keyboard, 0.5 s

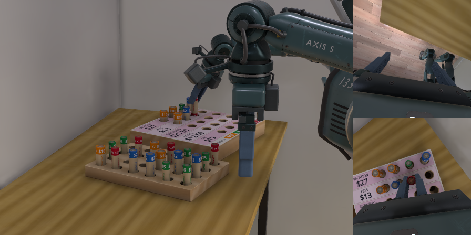R 61 481 1842, -38 87 31, 62 -1 79, 18. L 111 318 873, 0 100 0, 13 0 99, 110. Base. Camera 583, 0 28 96, 100 0 0

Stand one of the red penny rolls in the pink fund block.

R> f27 x18
